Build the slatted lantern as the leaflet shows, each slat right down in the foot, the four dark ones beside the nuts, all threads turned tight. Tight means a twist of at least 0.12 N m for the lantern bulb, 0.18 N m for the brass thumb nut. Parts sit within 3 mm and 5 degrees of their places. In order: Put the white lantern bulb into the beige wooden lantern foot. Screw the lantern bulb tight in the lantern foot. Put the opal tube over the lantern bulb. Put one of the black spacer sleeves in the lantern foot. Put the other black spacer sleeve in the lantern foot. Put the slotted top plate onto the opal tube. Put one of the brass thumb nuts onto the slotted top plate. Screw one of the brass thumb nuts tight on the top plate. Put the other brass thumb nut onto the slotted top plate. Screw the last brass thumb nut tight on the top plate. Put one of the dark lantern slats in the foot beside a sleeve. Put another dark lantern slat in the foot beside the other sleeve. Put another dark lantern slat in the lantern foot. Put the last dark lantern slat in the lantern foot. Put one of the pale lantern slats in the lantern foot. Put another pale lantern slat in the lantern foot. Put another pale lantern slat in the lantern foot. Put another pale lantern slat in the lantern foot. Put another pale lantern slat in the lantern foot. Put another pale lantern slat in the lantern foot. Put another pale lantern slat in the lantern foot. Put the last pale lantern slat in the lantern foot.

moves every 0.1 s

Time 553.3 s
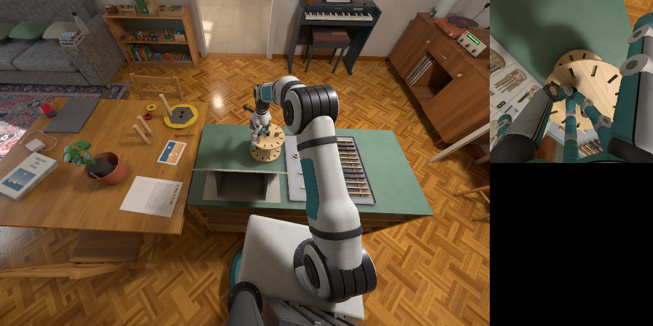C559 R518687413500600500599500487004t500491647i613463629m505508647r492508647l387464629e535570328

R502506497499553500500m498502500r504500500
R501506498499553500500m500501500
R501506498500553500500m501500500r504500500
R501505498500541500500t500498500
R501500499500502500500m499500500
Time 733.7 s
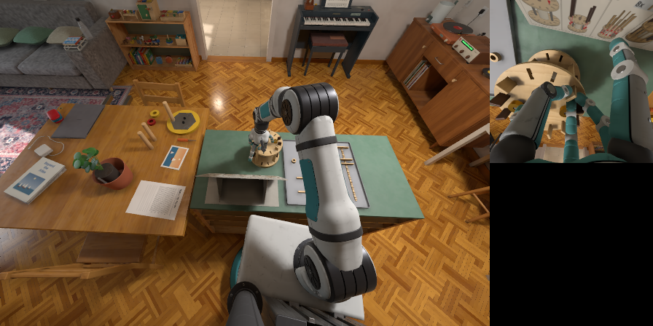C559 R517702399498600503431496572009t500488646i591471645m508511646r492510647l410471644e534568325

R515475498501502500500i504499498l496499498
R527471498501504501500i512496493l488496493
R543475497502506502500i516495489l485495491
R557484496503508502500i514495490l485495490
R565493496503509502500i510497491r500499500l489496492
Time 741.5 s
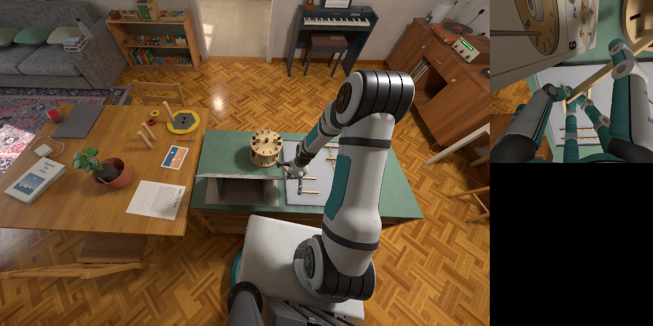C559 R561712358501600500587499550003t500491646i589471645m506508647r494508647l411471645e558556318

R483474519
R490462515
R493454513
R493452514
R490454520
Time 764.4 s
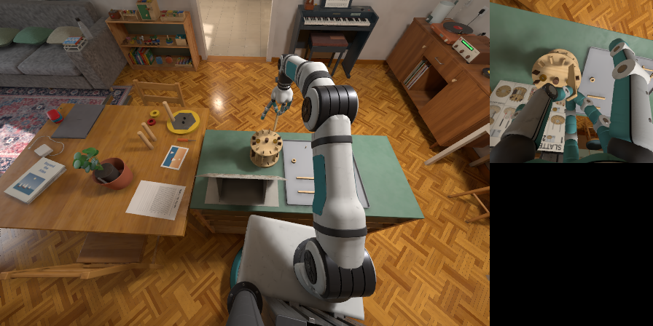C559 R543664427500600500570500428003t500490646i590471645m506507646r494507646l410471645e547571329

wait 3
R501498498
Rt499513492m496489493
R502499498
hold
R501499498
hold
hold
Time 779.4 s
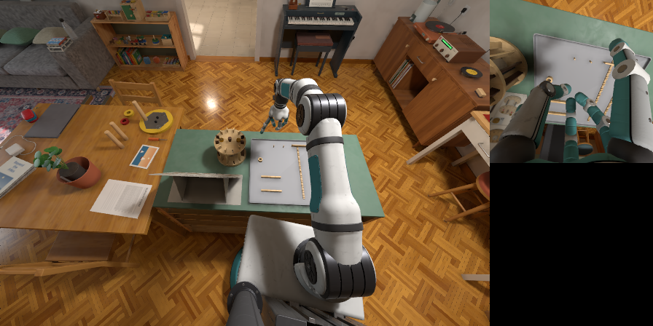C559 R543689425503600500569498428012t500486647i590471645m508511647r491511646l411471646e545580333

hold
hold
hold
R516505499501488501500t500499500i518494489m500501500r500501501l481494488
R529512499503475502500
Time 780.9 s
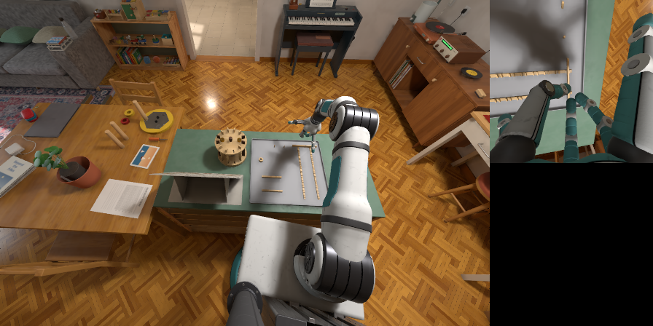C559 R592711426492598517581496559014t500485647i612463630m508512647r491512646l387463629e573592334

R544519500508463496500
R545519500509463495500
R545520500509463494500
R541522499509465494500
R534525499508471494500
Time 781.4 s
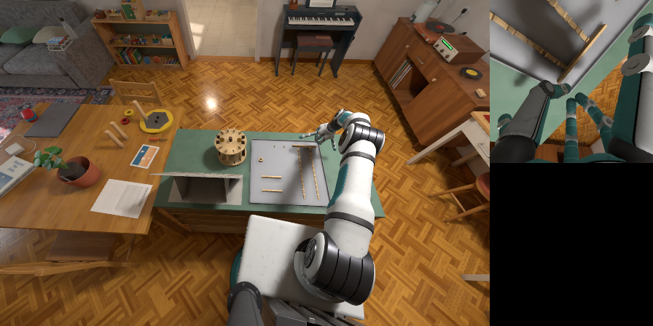C559 R615722427487596525524479595014t500485647i612463630m508512647r491512646l387463629e587609332

R524523499506480496500
R511517499503490498500
R502510499
R499504499501500499500
hold
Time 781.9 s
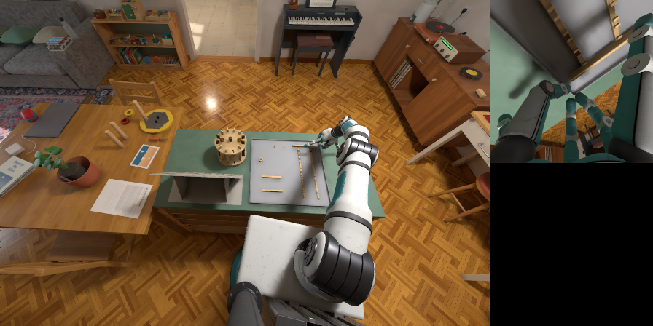C559 R621731427485595527505473596014t500485647i612463630m508512647r491512646l387463629e590622330

R500498499
hold
hold
hold
Re499502501
R500498499e500502501
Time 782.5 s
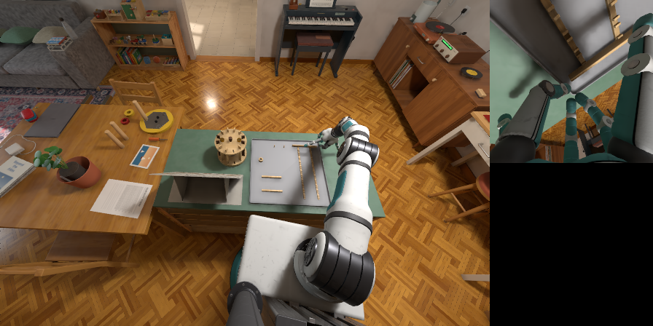C559 R621730427486595527505473596014t500485647i612463630m508512647r491512646l387463629e590620330

Re500502501
Re500502501
Re500502501
Re499503500
Re500504500
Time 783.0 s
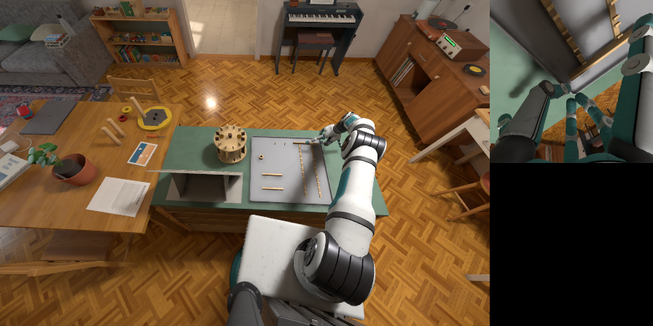C559 R621722427486595528505473596014t500485647i612463630m508512647r491512646l387463629e590612331

Re499505500
Re499505499
Re499506499
Re499506499
Re499507499
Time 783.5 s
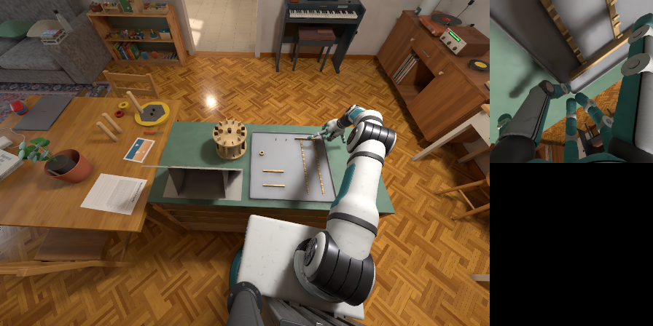C559 R621711427486595527505473596014t500485647i612463630m508512647r491512646l387463629e589602330

Re499508498
Re499508498
Re499508499
R499499499
Re499505501
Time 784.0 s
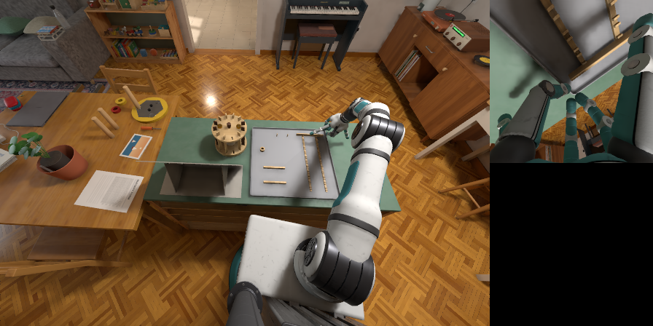C559 R621702427486595527505473596014t500485647i612463630m508512647r491512646l387463629e589595329

R500500499
hold
hold
hold
hold
R496502499496500499500
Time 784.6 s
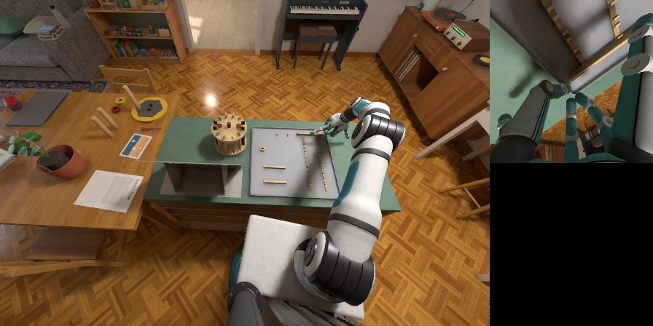C559 R621701427486595527505473596014t500485647i612463630m508512647r491512646l387463629e589595329

R491505500491500497500
R488510501489500496500
R488512500489500496500
R491512499492500497500
R495510499495500498500
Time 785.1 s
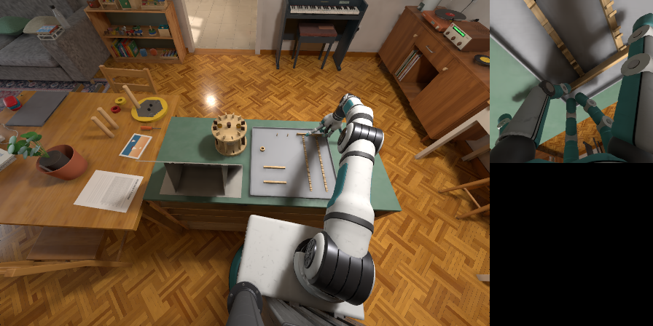C559 R616707427491599510504490599014t500485647i612463630m508512647r491512646l387463629e584607333

R498508499
R499507499
R500504499
R500503498
hold
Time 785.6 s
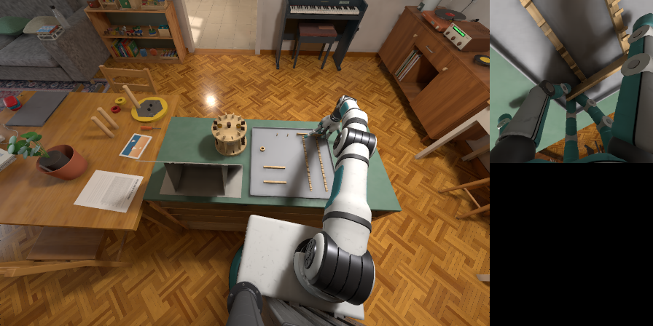C559 R616710427492599508504492600014t500485647i612463630m508512647r491512646l387463629e584613333

hold
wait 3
R499499499
R498499499
hold
hold
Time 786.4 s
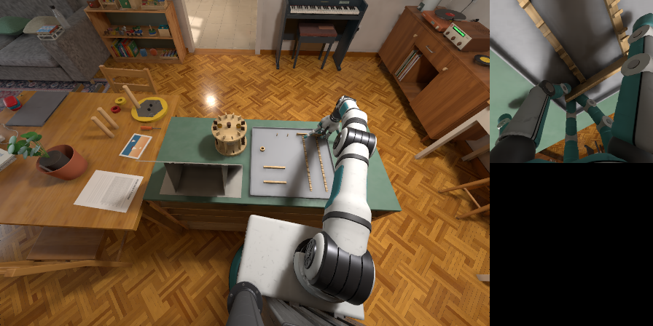C559 R616711427492599508504492600014t500485647i612463630m508512647r491512646l387463629e584613333

hold
Rt500504500m498496500r502498500
Rt500505500m497495500r503496500
Rt500506500
Rt500506500m496494500r503496500
Rt500500499m499499499r504495500
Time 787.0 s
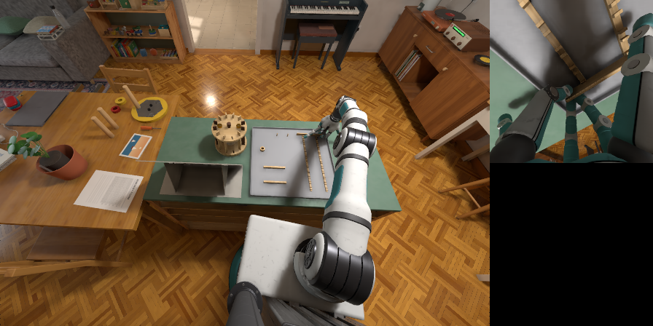C559 R616711427492599508504492600006t500490648i612463630m507509649r493509648l387463629e584613333

Rt500504498m497496497r502497498
Rt500509494i498501502m494492494r505494495l502501502
Rt500514492i495502505m492489492r507492492l505502505
R499496499t500514491i494502505m491489491r508490492l507503506
R498490498i494502505l507502506
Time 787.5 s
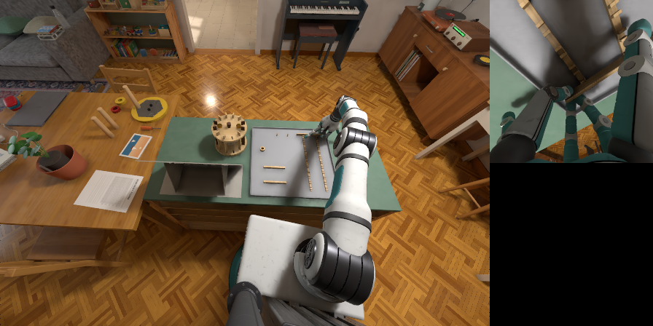C559 R615710427492599508504492600003t500491647i607465634m506508647r494508647l393465634e584612333

R493482497i494502505m492489492l506502505
R484475495499500500500i494502505l506502505
R470472493499500499500i494502505
R455473490498500498500
R443476487498499498500
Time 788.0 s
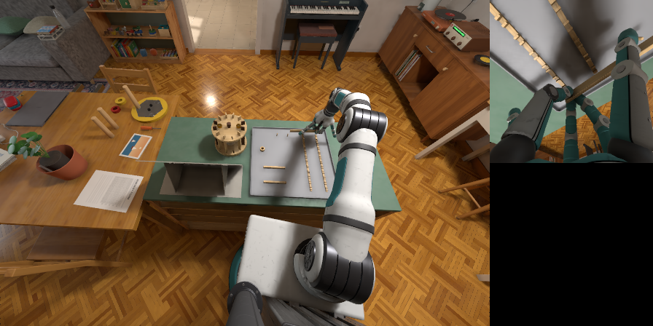C559 R600697424494600507504493600003t500491646i600467640m506508647r494508647l399467639e577592333

R438480486498499498500
R436482486497499498500
R436483486497499498500
R436484486497500498500
R437484486497500498500
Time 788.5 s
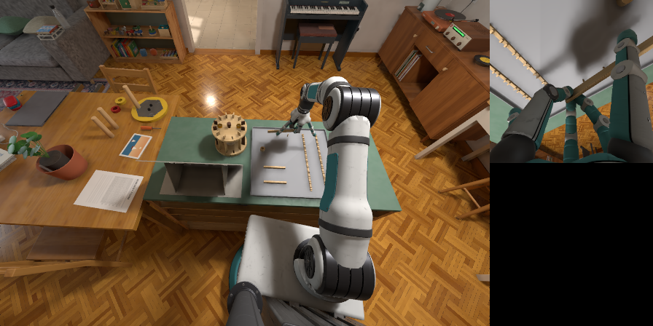C559 R565688417499600502503498600003t500491646i600468640m506508647r494508647l400468640e559572329

R438485487498499499500
R440487489498499499500
R447486492m491489492r507491494l501500500
R457482496
R469471498
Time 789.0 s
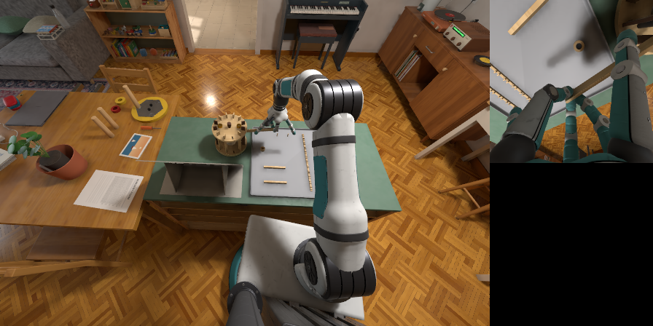C559 R537680413501600500502500600004t500491646i600468640m506508647r493508647l401468640e545565326

R480458499l504501502
R485451499l506502503
R482450499
R475453500t500513493m492488492r508491493l505502503
R467458500l505502503
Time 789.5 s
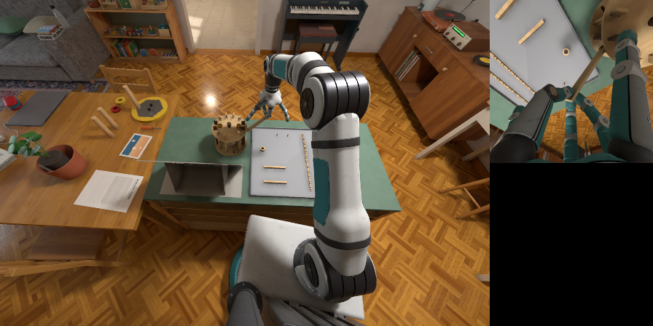C559 R525655414500600500502500600003t500491646i600468640m505508647r493508647l407470644e540557319

R462467499
R460474499
R461482499
R463488499
R472490499
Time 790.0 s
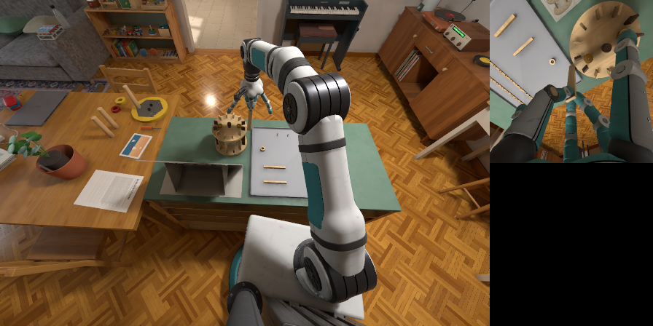C559 R504644414500600500502500600003t500491647i600468640m505508647r494508647l411471645e532558318

R485490499
R498484499500496500500
R506475498500490501500
R506469496500483501500
R501470493500475500500
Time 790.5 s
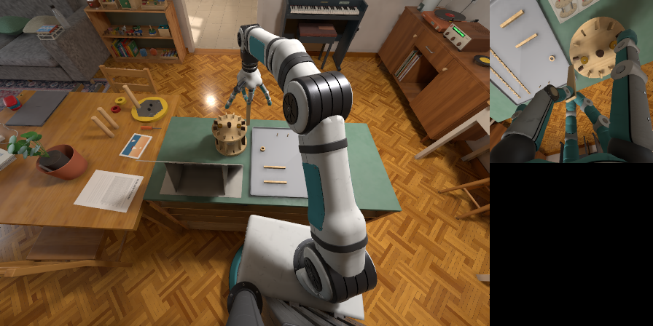C559 R503633413500600500483500598003t500491647i600468640m505508647r494508647l411471645e531556316

R493478490500468500500
R488489487500464500500t499513492m492488491r507492494
R485496485500463500500
R485498484500463500500
R485499484500463500500
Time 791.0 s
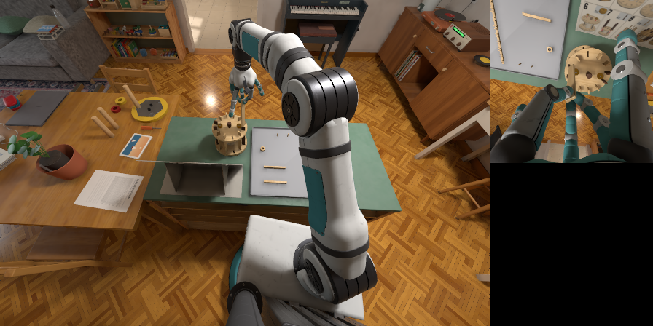C559 R496629407500600500425500566003t500491647i600468640m505508647r494508647l411471645e530551311

R485499484500463500500
R485499484500463500500
R485498483500462500500
R486501484500463500500
R487504486500466500500t499514491
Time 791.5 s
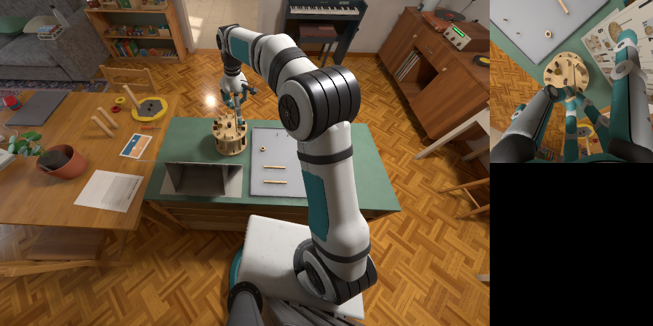C559 R487629399500600500400500502003t500491647i600468640m505508647r494508647l411471645e527548307

R490507489500472500500
R494511492500480500500
R497510496500488500500
R500506498
R501502498
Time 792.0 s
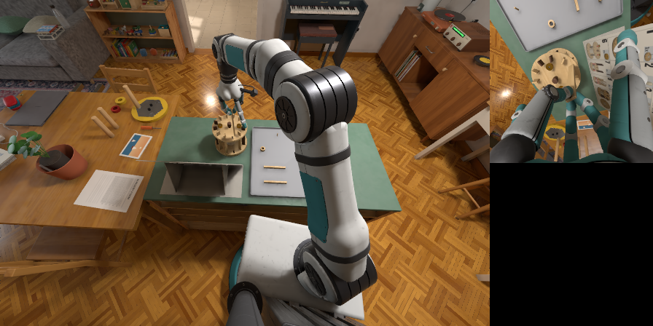C559 R485634396500600500403500476003t500491647i600468640m505508647r494508647l411471645e526548306

hold
hold
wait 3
R502499499
Rt499514492m492487491r506492495
Rt499514492
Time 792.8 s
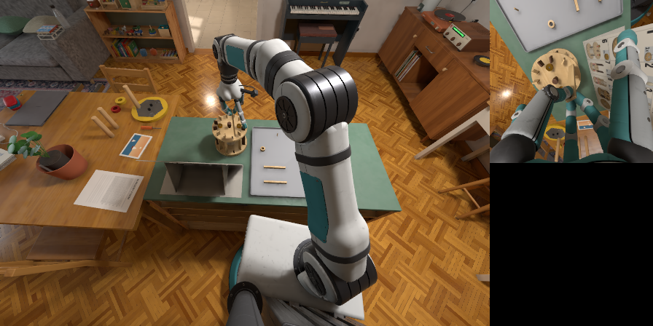C559 R485634396500600500403500476003t500491647i600468640m505508647r493508647l411471645e526548306

Rt499514492
Rt499514491
Rt499514491
Rt499514491
R500500499t499514491
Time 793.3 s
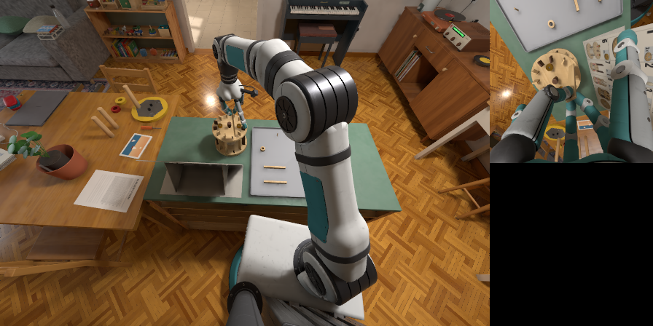C559 R485634396500600500403500476003t500491647i600468640m505508647r493508647l411471645e526548306

R499501499t499514491
R498502499t499514491
R497502500t498514492
R497503500t498514492
R497503499t498514492
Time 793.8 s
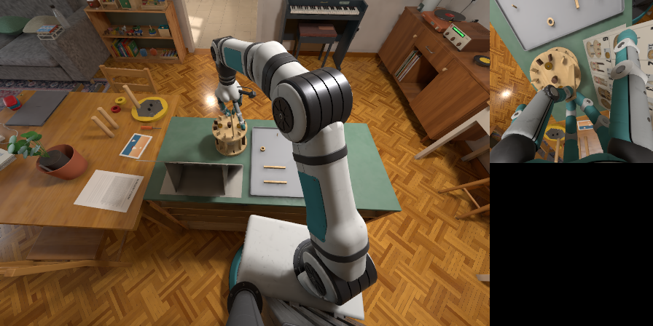C559 R483636397500600500403500476003t500491647i600468640m505508647r493508647l411471645e525549307

R498503499t498514491
R498504499t498514491
R499504499t498514491
R500504498t498514491
R501504498t498514491
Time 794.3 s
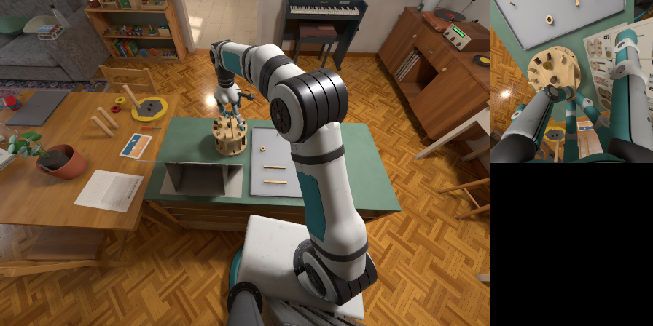C559 R482639397500600500403500476003t500491647i600468640m505508647r493508647l411471645e524550307

R501504498t498514491
R501504499t498514491
R501504499t498514491
R501504499t498514492r506493495
R501503498t498514491
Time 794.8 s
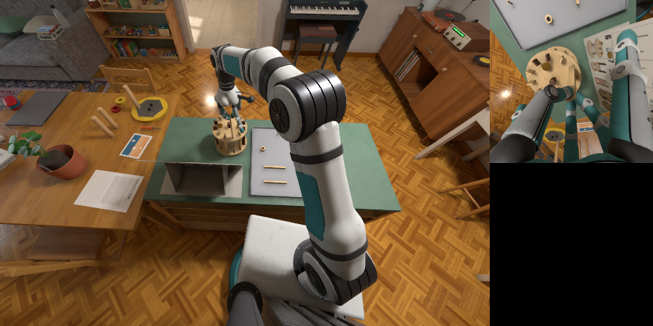C559 R482642397500600500403500476003t500491647i600468640m505508647r493508647l411471645e524551308

R501502498t498514491
R501501498t498514491
Rt498514492
Rt498514492
Rt498514492
Rt498514491
Rt498514491
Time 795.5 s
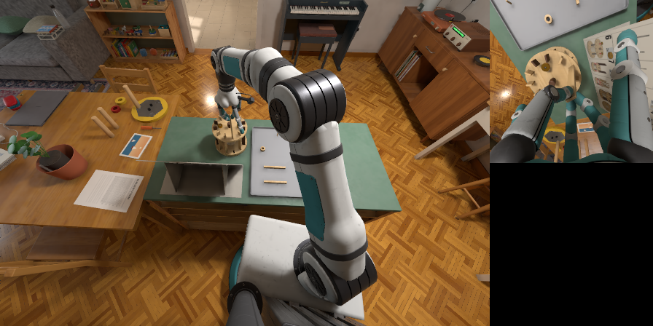C559 R482643397500600500403500476003t500491647i600468640m505508647r493508647l411471645e524551308

Rt498514491
Rt498514491
R502503498501500501500t498514491
R504512496502500502500t498514491
R505522496502500502500t498514491
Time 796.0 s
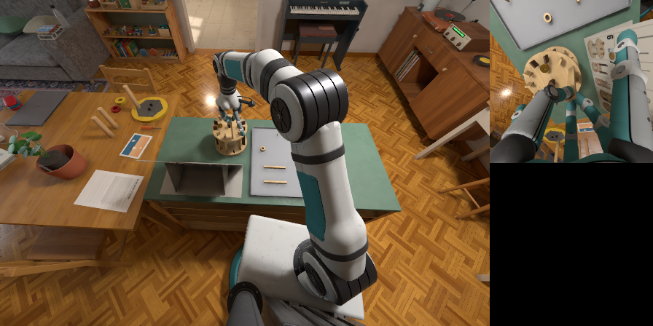C559 R483647396499600502403499476003t500491647i600468640m505508647r494508647l411471645e524550308

R503531497t498514491
R501537499t498514491
R500538499501500500500t498514491
R501534498t498514491
R501527498t498514491
